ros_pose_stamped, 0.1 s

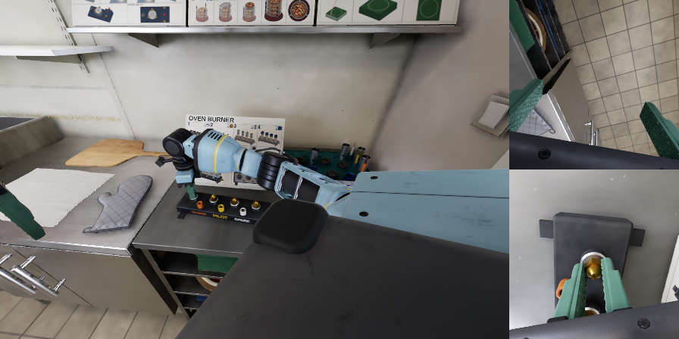R 595 -351 66, 0 0 -100, 67 -74 0, 18. L 431 31 340, 0 0 -100, 0 100 0, 110. Base. Head -55 36. Camera 120 -72 537, 46 -66 -59, -82 -57 0
right_pose: {position: {x: 0.5954, y: -0.3511, z: 0.0656}, orientation: {x: -0.933, y: -0.360, z: 0.000, w: 0.000}}
right_gripper: {position: 0.0180}
left_pose: {position: {x: 0.4313, y: 0.0314, z: 0.3402}, orientation: {x: 0.000, y: 1.000, z: 0.000, w: 0.001}}
left_gripper: {position: 0.1100}
base: {forward: 0.0000, left: 0.0000, turn_left: 0.000}
head: {pan: -0.960, tilt: 0.629}

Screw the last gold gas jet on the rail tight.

right_pose: {position: {x: 0.5955, y: -0.3512, z: 0.0658}, orientation: {x: -0.962, y: -0.274, z: 0.001, w: 0.000}}
right_gripper: {position: 0.0330}
left_pose: {position: {x: 0.4312, y: 0.0315, z: 0.3404}, orientation: {x: 0.000, y: 1.000, z: 0.000, w: 0.001}}
base: {forward: 0.0001, left: -0.0002, turn_left: 0.000}
head: {pan: -0.958, tilt: 0.629}
